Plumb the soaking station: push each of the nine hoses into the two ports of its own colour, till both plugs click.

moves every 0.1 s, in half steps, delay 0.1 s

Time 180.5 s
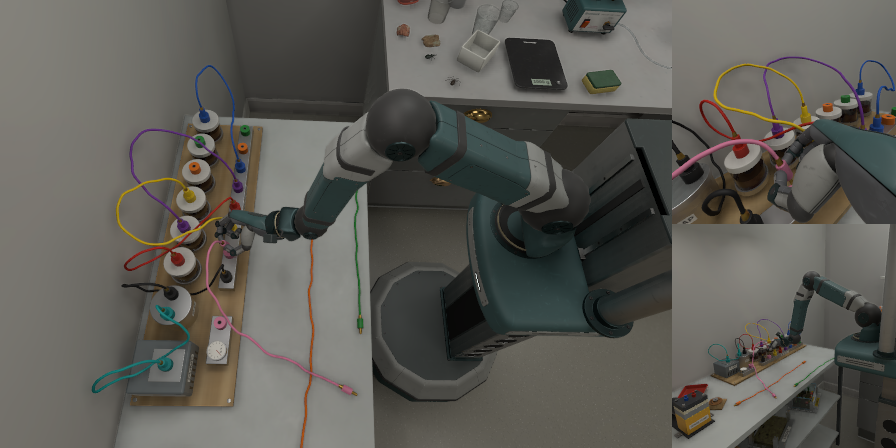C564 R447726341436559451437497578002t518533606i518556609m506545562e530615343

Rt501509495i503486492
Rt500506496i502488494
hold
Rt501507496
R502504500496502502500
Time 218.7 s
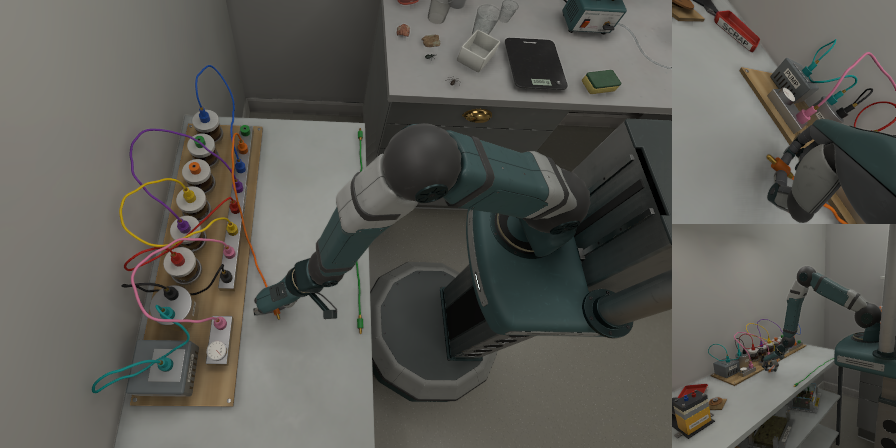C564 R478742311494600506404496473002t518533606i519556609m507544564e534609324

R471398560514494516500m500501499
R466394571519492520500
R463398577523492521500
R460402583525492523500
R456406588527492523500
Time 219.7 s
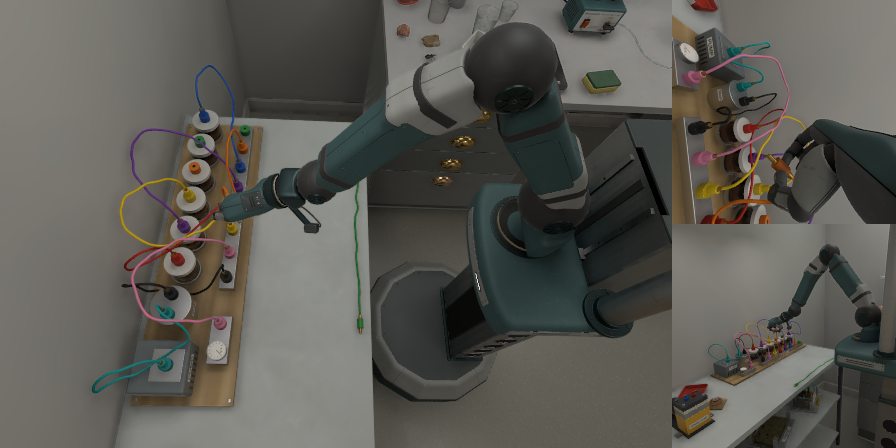C564 R456692352459581542413478456002t518533606i519556609m507544563e556585341

R448428603536498516500
R446434605536500516500
R442442608536502516500
R436462606538502516500
R428490605540500513500
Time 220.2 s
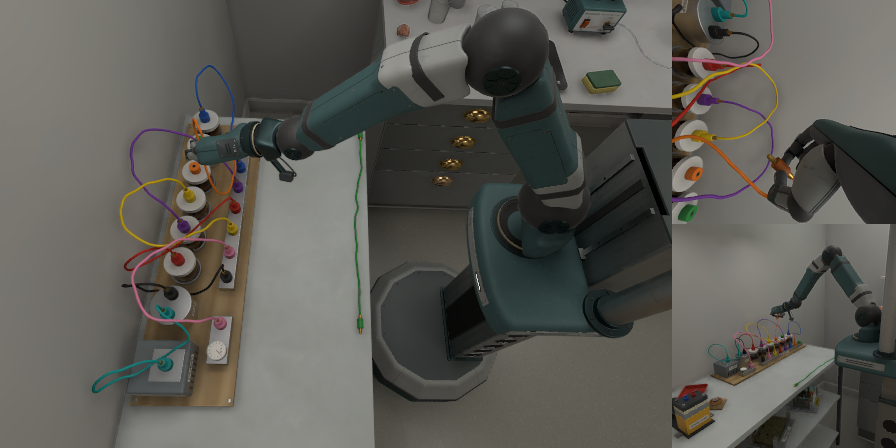C564 R441675379449557564416481449002t518533606i519556609m507544563e555586348

R430534587540500511500
R439582560538498512500
R451614532531496510500
R460628517523496507500
R469622508515498504500
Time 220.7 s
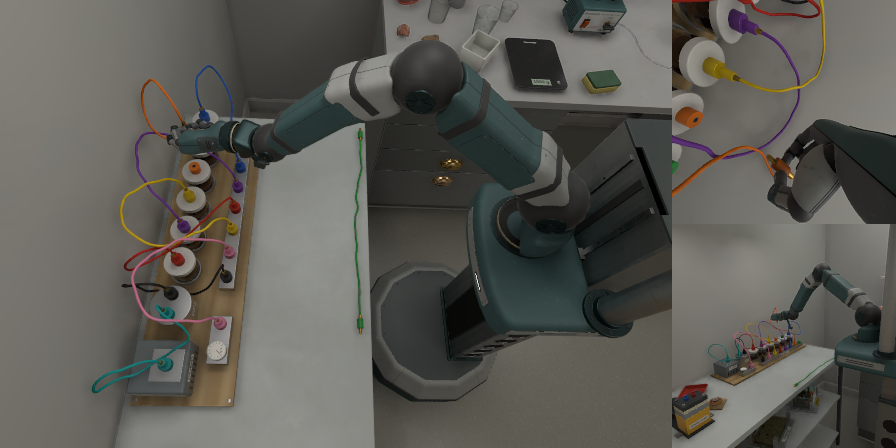C564 R425689397443530577418491443002t518533606i519556609m507544563e538605357

R478606503
R486584500
R494560497
R498540496t501515492i504480488m500501500
hold
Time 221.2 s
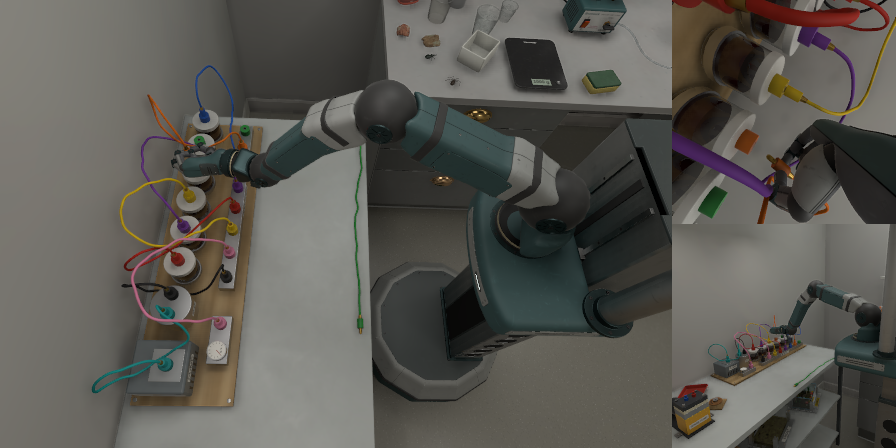C564 R420711398442526578419492442002t518533606i519556609m507545563e528627360

R500504498500500500500
hold
hold
R500500500
hold
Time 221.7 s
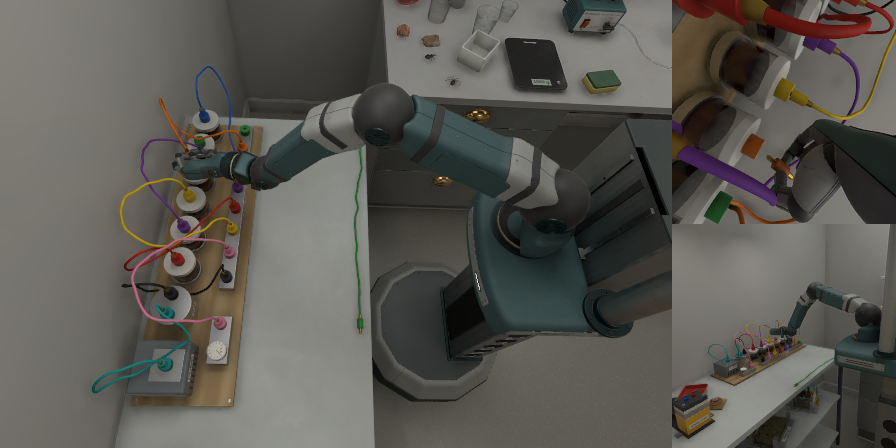C564 R420713398442526578419492442002t517533607i518556610m507545563e527629360

hold
R500506498
R502514496
R502518496500500498500
R500520498
R502516496
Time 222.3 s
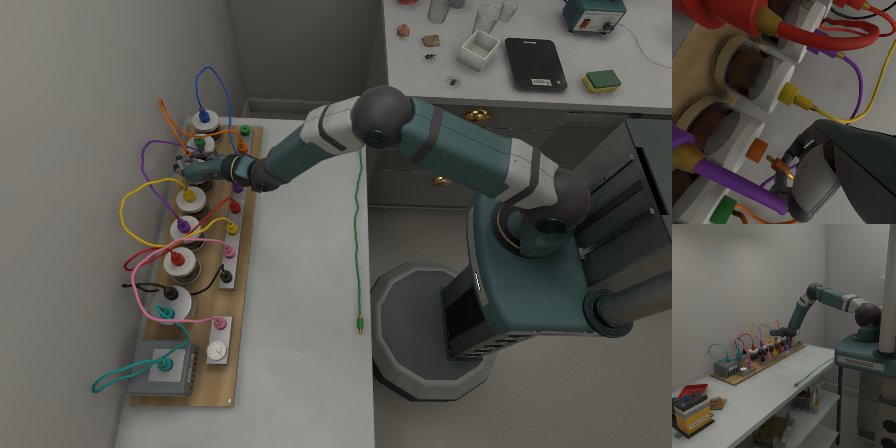C564 R420715397442526577419492442002t517533607i518556610m507545563e527630360

R505510493500500500500
R509508489500498500500
R511510489t503516491i505479486
R509510491
hold
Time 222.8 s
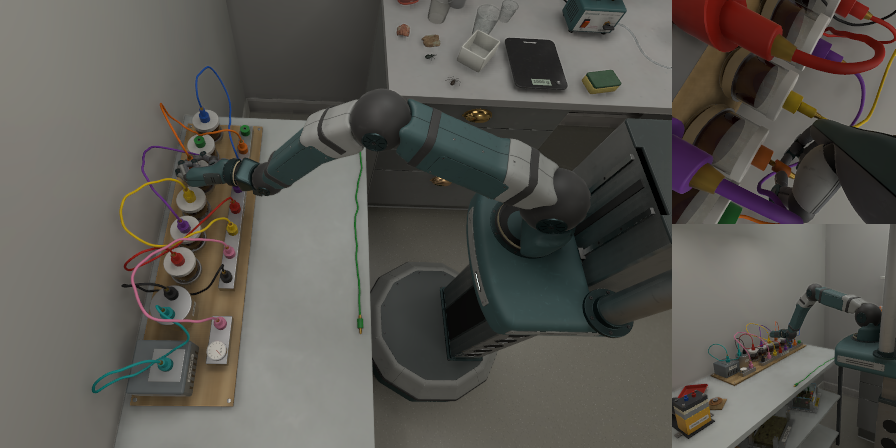C564 R421717396442526577419492441002t516533607i518556610m507545563e526631359

hold
hold
hold
R504508502495502495500
R504514503491502491500
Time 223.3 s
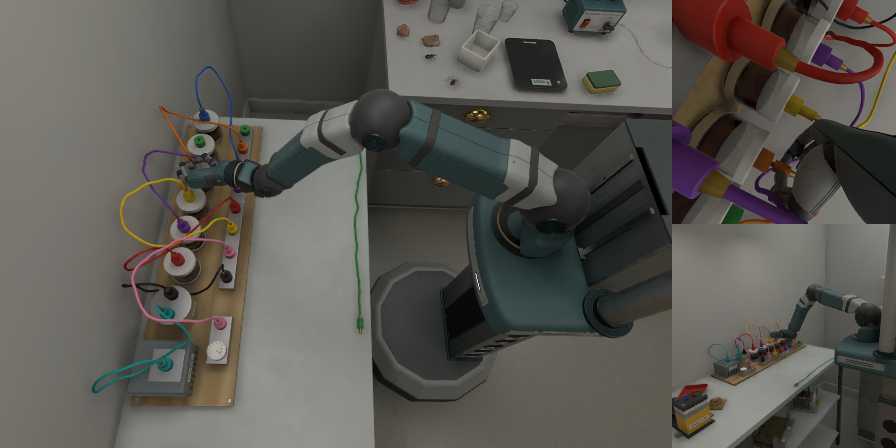C564 R422718395442526577419492441002t517533607i518556611m507545563e526632359

R504520503491502493500
R504524503
R506526501
R506530501
R506530501
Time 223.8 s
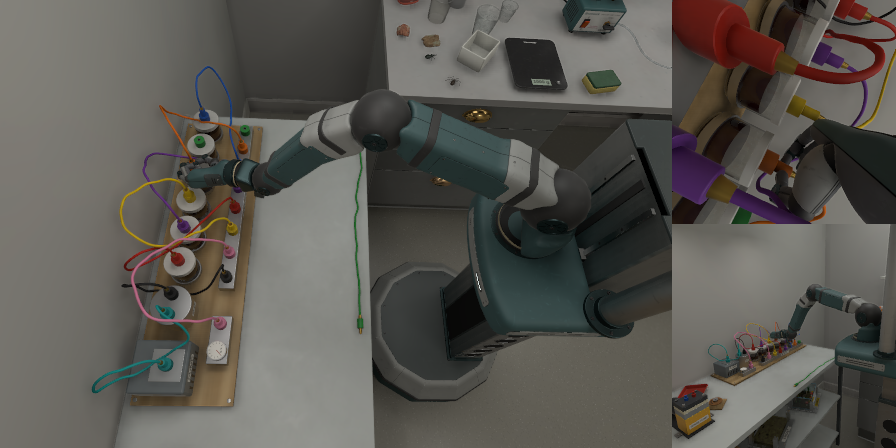C564 R422720396443531576419492443002t516534606i518556611m507545563e526632359

hold
hold
hold
R502510502t505513494i504481486m500499501
R500498500t504505498i502493492m500499505
R500498500t503495501i500507496m499500507
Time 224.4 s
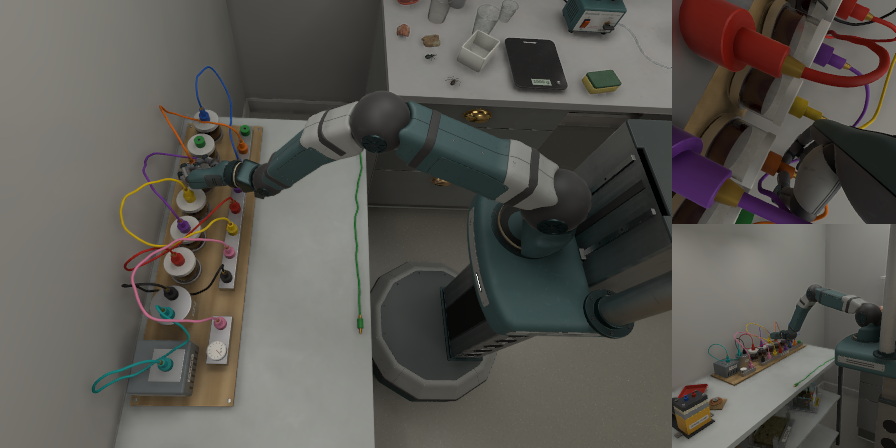C564 R422720396443532576418492443001t514535605i518557611m507545563e526632359

R502498500t502491501i499511497m499499509
R513492492t502490501i499511498m500499507
R529482486t501492501m500499504
R550480480t501495500i499502500m500500502
R568480476500498500500
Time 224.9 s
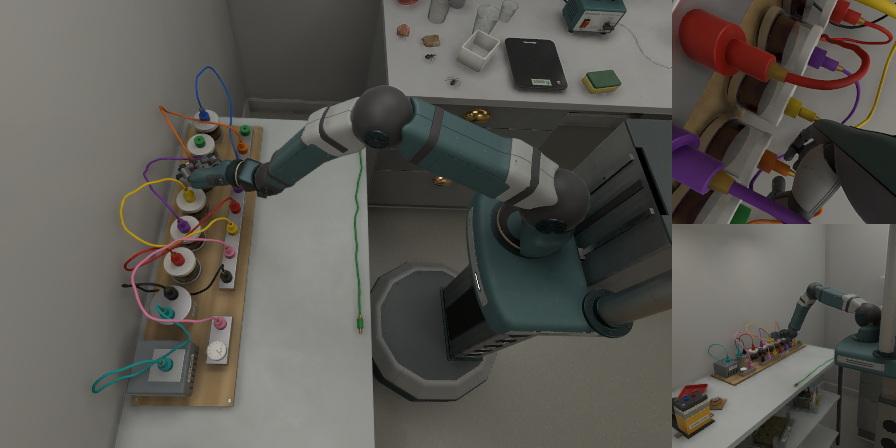C564 R425719395443532576419493442016t517525606i517569607m506543574e527628359

R593482469
R615486464
R628490462t500501500
R631490464
R629488470t500502500
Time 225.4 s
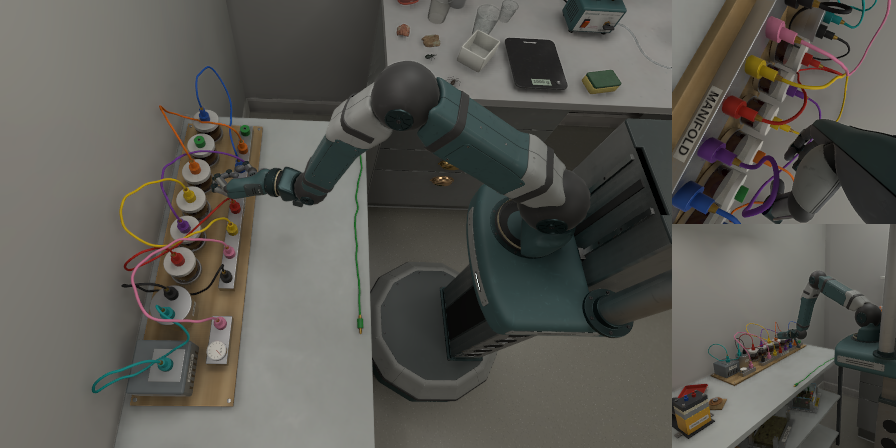C564 R450714385442532575419493441019t517522606i517569608m506543574e533613356

R630486478498504498500
R626484513491512495500t500502500
R617484550485522492500
R603492584479530490500t500501500
R593500604476536489500
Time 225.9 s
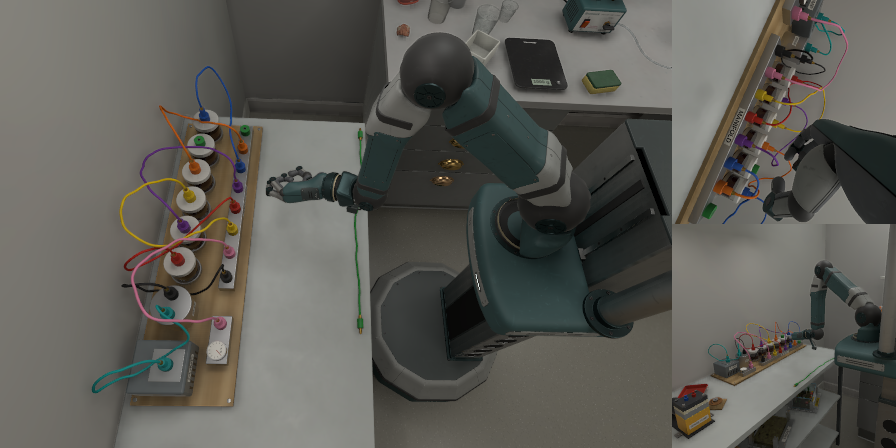C564 R482711384449539577415492447016t517525606i517569608m506543574e542601358

R586508613476538489500
R584518615477540491500
R584528615477542493500
R584534615475542493500
R584538613475542495500
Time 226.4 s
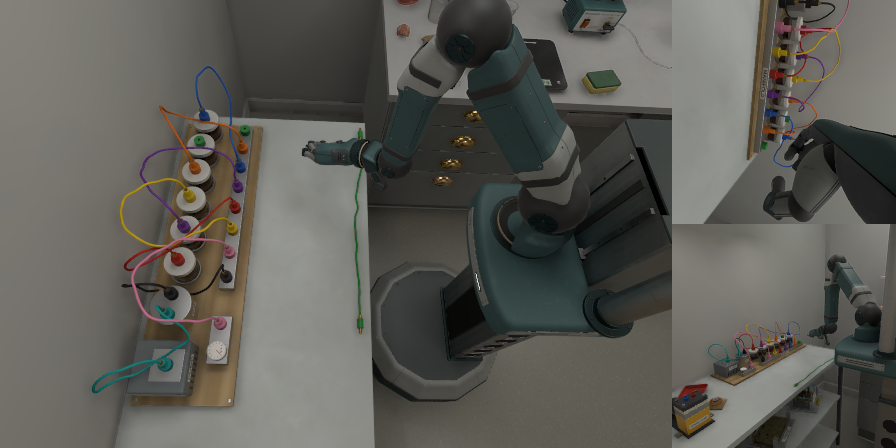C564 R506714410478558578403492479016t517525606i517569608m506543574e554595371

R584542611475542497500
R581552607475540497500
R577560602475538497500
R562566581478532499500
R548564561482526500500
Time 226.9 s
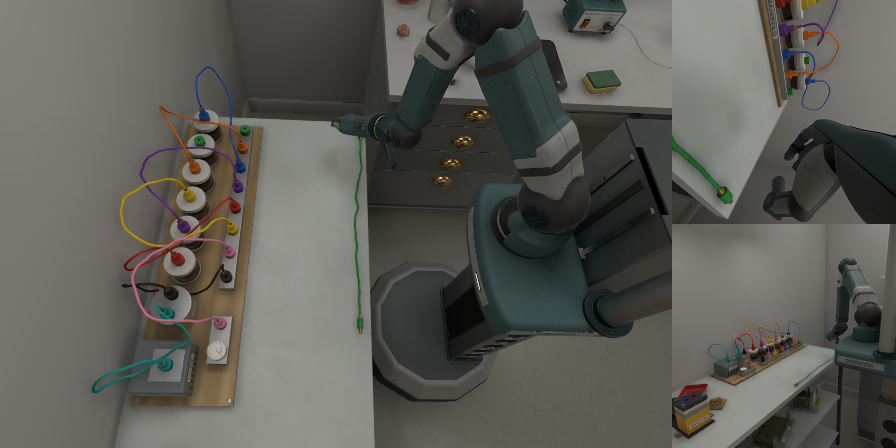C564 R527727436507575566401495516016t517525606i517569608m506543574e562600387

R528556535490516501500
R514546518496508500500
R507528507
hold
hold
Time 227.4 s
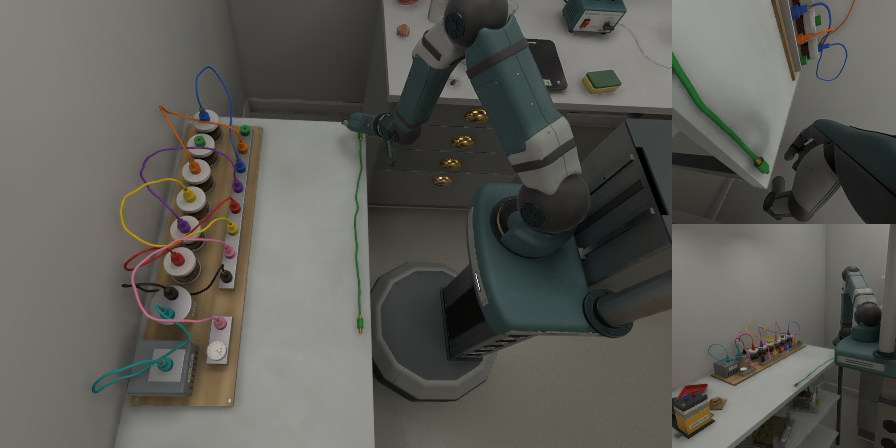C564 R534741444515580558404496529016t517525606i517569608m506543574e563610397

hold
R498522500504498498500
R496542498506494497500
R496544498
R498532498
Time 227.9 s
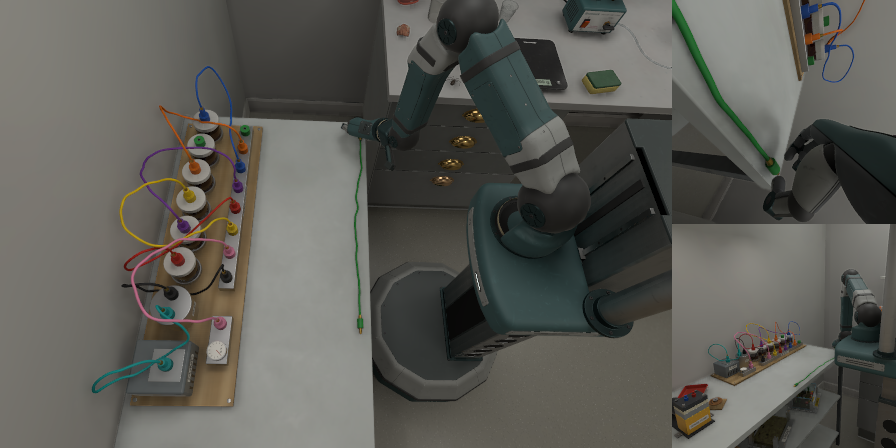C564 R533746444514579560404497527016t517525606i517569608m506543574e561614399

R500518498
hold
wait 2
Rt501504500i500495500
hold
hold
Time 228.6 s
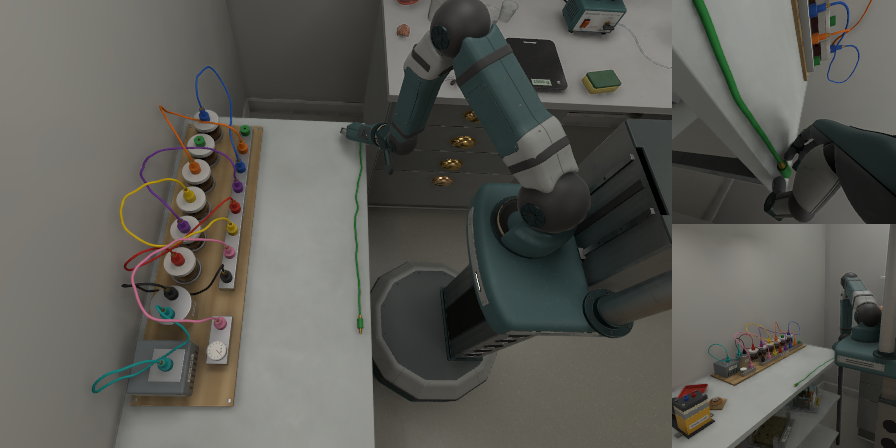C564 R533749444514578560404497527015t516526606i517568608m506543574e560618400

Rt501503500i501495500
Ri501495500
Rt501497500i501495500
Ri500495500
Ri500495500
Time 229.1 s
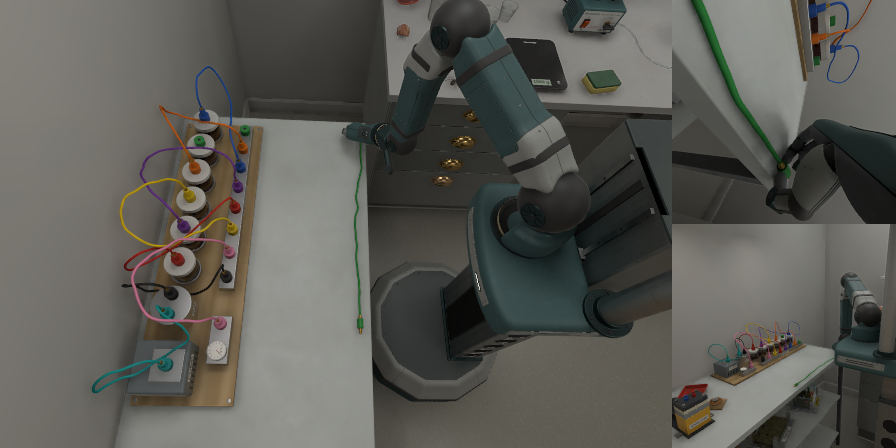C564 R533749444514578560404497527007t517530606i518561608m506543574e560618400

Rt500498501i501495500
Ri501495500
Ri501495500
Ri500495500
Rt500503499i500498499
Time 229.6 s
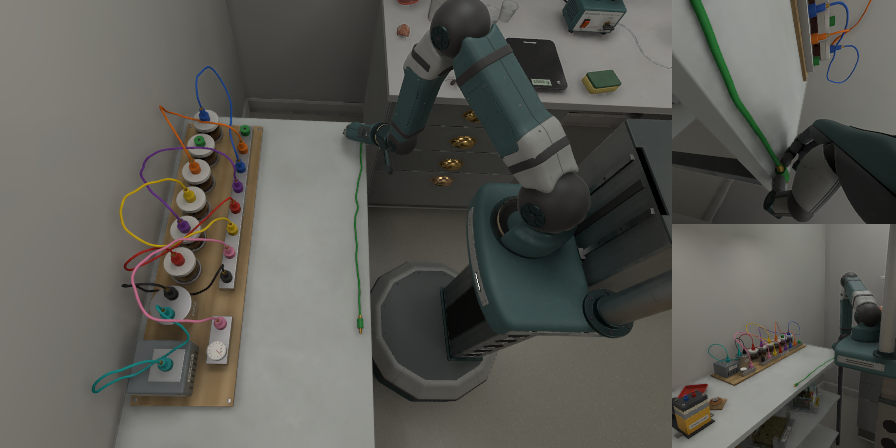C564 R533749444514578561404496527008t517526606i519555608m506543574e560618400

Rt500510497i501493496m500500497
Rt501516494i502489492
Rt501515493i503486490m500500497
Rt502516492i504482488m500500497
Ri502482489m500500497
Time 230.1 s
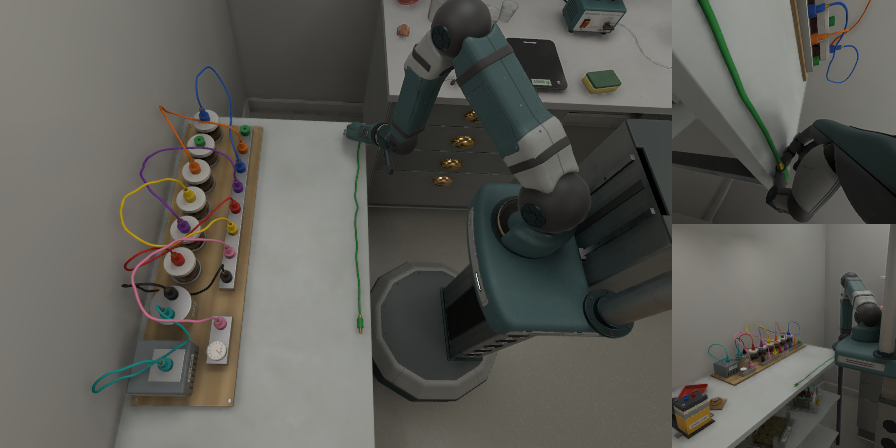C564 R533749444514578560404496527004t518531607i520556608m506544572e560618400

Rt501514492i503482488m500500497
hold
Rm500500497
R496494500
R490474499500498500500
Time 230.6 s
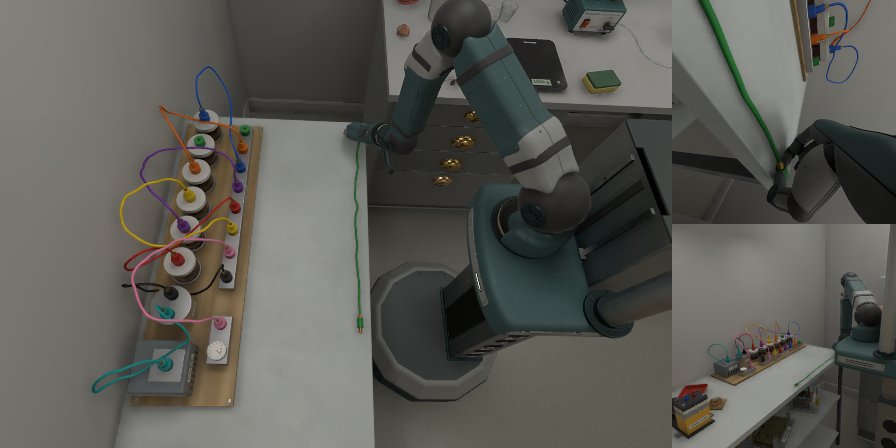C564 R533748444514578560404496527003t518532607i519556609m506544567e560618400

R477450497497502508500t501512492i503483488m500500497
R467428492488514522500t500507494i502486491
R454424489478522533500t500504496i502489493
R444430487473528540500i502488493m500501498
R438438485471530544500
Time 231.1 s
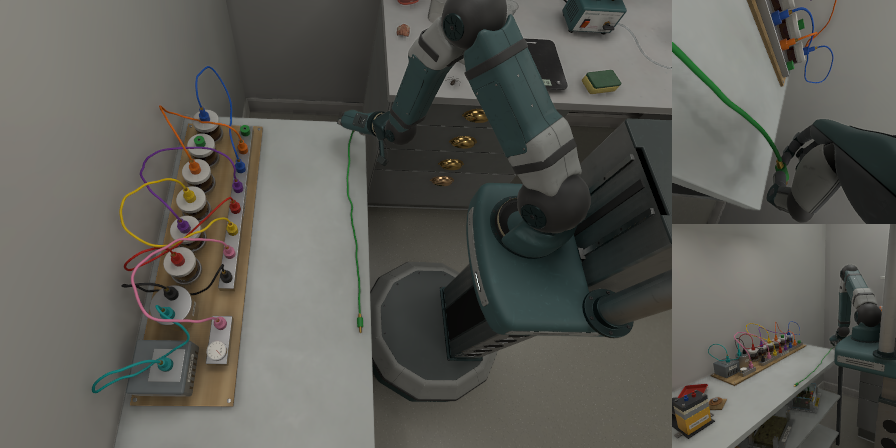C564 R526736442507585553407486535003t518532607i521556610m506544564e561607393

R431446482469528546500t500504497i498488492
R425454481467528546500t501506497i494488492
R421462479465526546500t503507496i497486490
R419468480465526544500t502509494i502483488
R417474478465524544500t502511493i503481487
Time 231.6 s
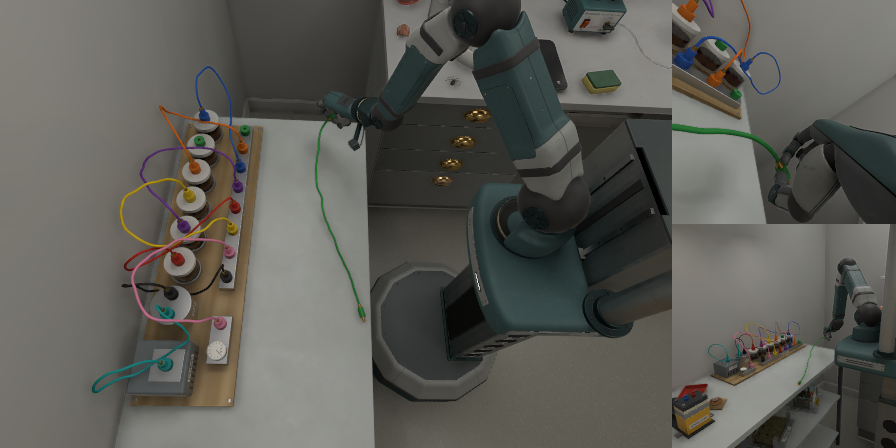C564 R507723437481594528430467563003t517533607i520556610m506545562e561599385

R415478478463524545500t501513492i504481486
R413482480461524545500
R413484480461524543500
R413484482459522541500
R414486486459522541500
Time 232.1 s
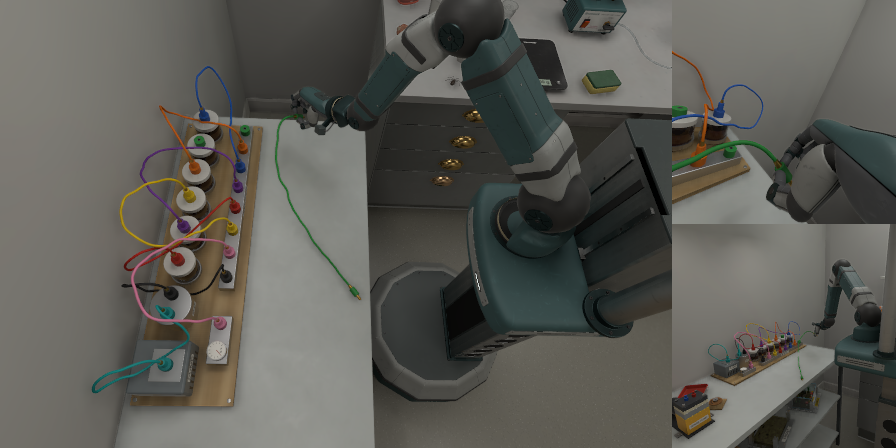C564 R484717431449586505459471587003t519533607i519556609m506545562e554602381

R412490490459522541500
R408500503458522539500
R400510520462520535500
R407528531471516526500
R430548535486508514500
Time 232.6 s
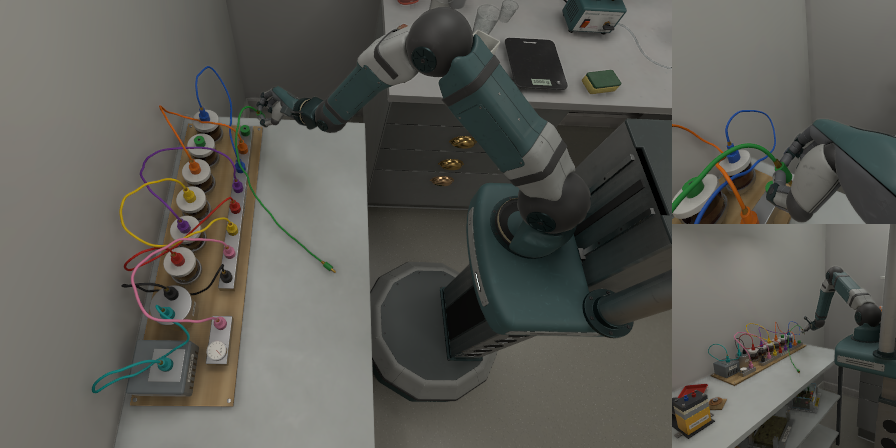C564 R459715430422562490484496599003t519533607i519556609m506545562e545612380

R457556527
R482554516
R495538509
R500518504t500511493i504482487
Rt499506496i503486491m500501500
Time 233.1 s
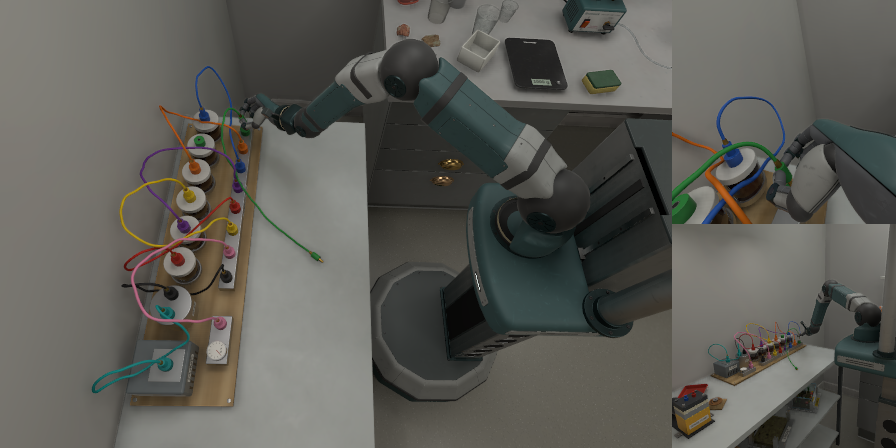C564 R447727436418556489487501599003t519533607i519556609m506545562e539628384

Rt498503497i502489492
hold
Rt499503497i502488492
R502500500501502508500
R502504500503506526500
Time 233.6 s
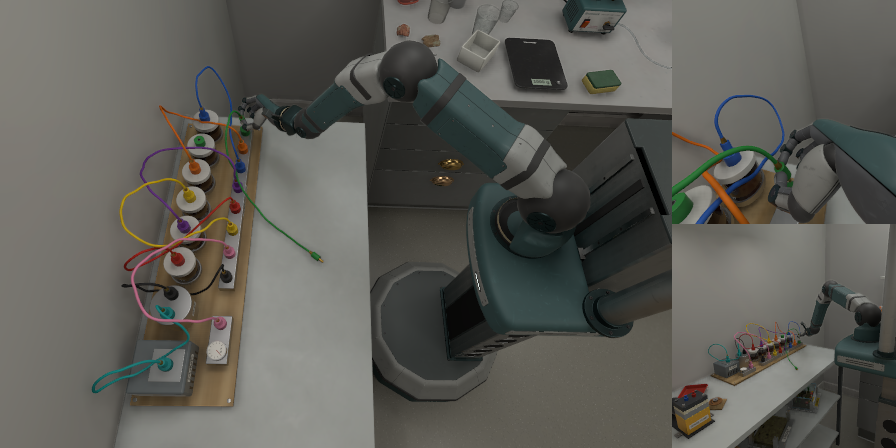C564 R448727436418556489487501599003t517532607i522555609m506546562e539629384

R502508500503508538500
R502508500503508542500t501504497
R502504500502504534500
R502502500502502518500
hold
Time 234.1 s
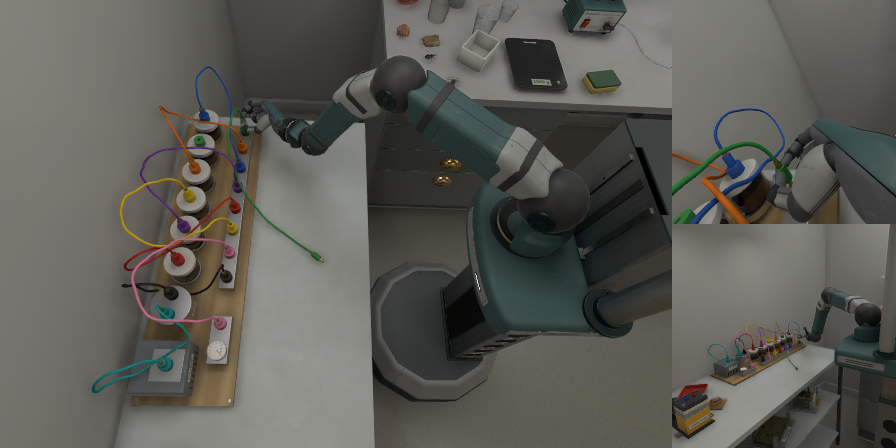C564 R448727436405532494493496600004t518532607i519555609m506546562e537638385

hold
hold
R500502500500500502500t499504497
R500506500
R500512500
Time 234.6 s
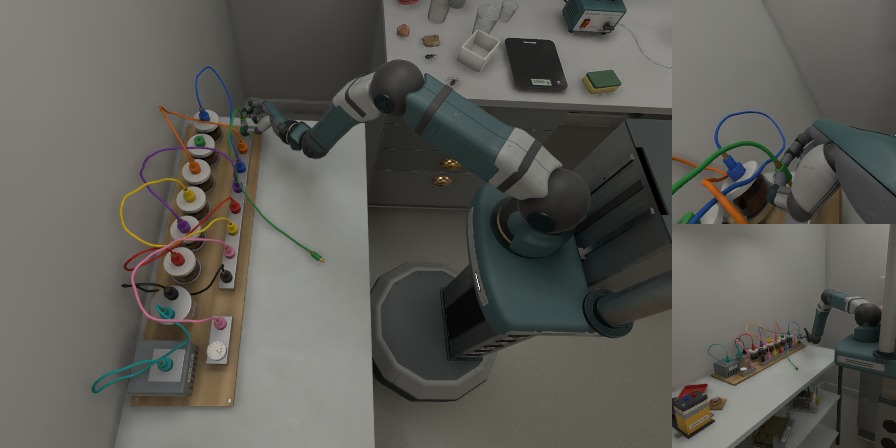C564 R448728436404529495493495600004t518532607i519556609m506546562e536640385

R500516500
R502516500
R500514500
R500510500
hold
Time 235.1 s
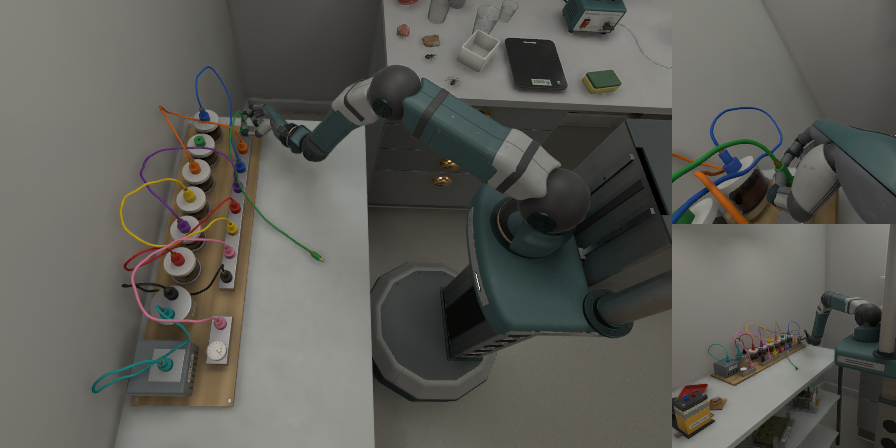C564 R448731436404528495493495600004t518532607i519556609m506546562e536643386

Rt500506496i503486491
Rt499504497i502488492
R502502498
R502506498
R500512498t499505496i499488492
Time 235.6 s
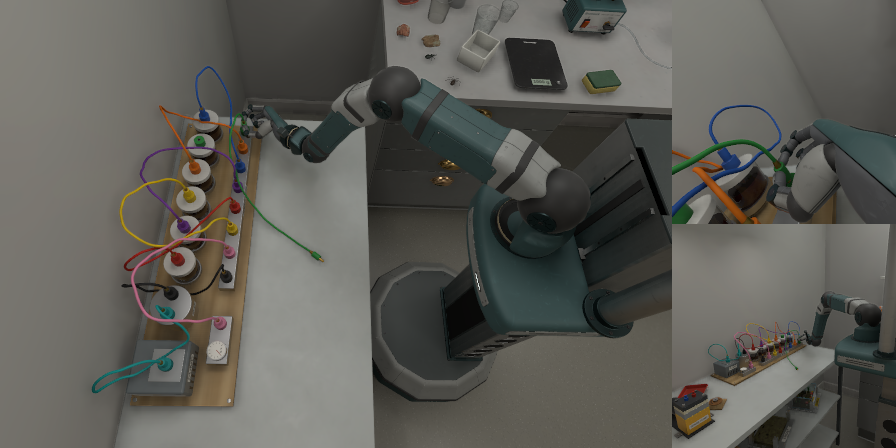C564 R448732436404529495493495600003t518532607i523555609m506546562e536644386

R500518498t499507495i498487491
R500524496t499509495i499485490
R500530496t499510494i501483488
R500530496t499511493i502481486
Rt500512493
